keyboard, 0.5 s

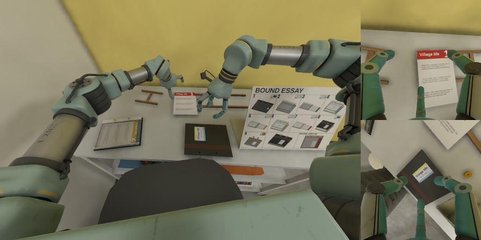R 123 386 369, -26 96 -8, 94 27 23, 64, tips 0 -40 146, 34 20 147, -35 20 146. L -47 445 618, 17 81 56, 85 -41 34, 119, tips 0 68 147, 59 -34 147, -58 -34 147. Base. Head -8 51. Camera 1339, 0 78 63, 100 0 0

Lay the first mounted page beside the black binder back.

R> a15 f53 w118 i1 e8 l1 L> a4 r2 w7 i1 e1 j1
